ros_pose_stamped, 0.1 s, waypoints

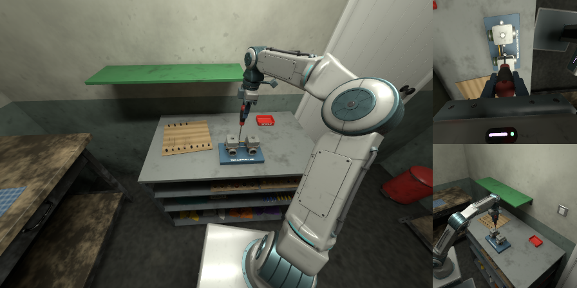R 575 108 295, -1 6 -100, -99 -17 0, 31. Camera 3 161 672, 69 9 -72, 13 -99 0
pose: {position: {x: 0.5748, y: 0.1082, z: 0.2952}, orientation: {x: -0.765, y: 0.644, z: 0.022, w: 0.017}}
gripper: {position: 0.0313}

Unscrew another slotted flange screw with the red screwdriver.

pose: {position: {x: 0.5723, y: 0.1094, z: 0.2963}, orientation: {x: -0.585, y: 0.811, z: 0.016, w: 0.021}}
gripper: {position: 0.0226}
